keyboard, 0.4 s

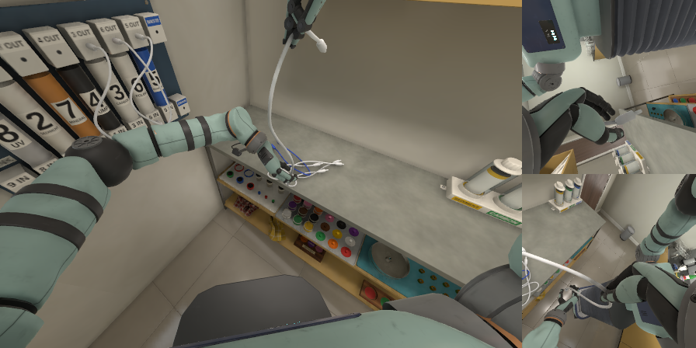R 42 61 303, -17 96 23, 70 29 -65, 0, tips 11 39 105, 14 45 106, 5 38 53. L 84 383 329, 75 64 16, -25 5 97, 25, tips 12 -21 105, 18 -58 105, 4 -58 105. Base. Head -8 48. Camera 1491, 0 76 65, 100 0 0

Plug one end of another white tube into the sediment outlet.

L> d1 f1 w1 x11 thumb 0 -6 0 index 0 4 0 middle 0 5 0
